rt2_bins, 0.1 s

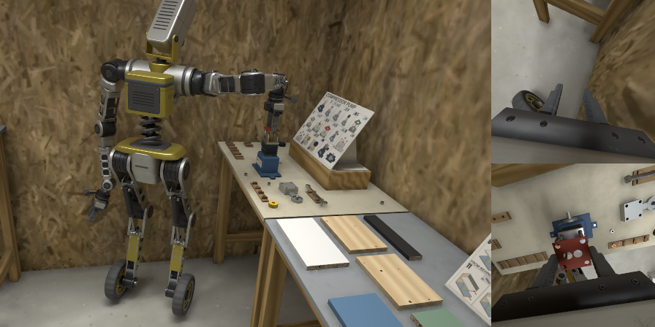R 130 -495 1015, 0 0 -100, -89 -45 0, 59. L 19 360 421, -22 40 -89, 83 56 4, 40. Base. Camera -1457 -647 1448, 92 15 -36, 20 -97 11

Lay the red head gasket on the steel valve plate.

0 128 128 125 128 128 129 142 128 128 128 128 128 128 163 128 128 128
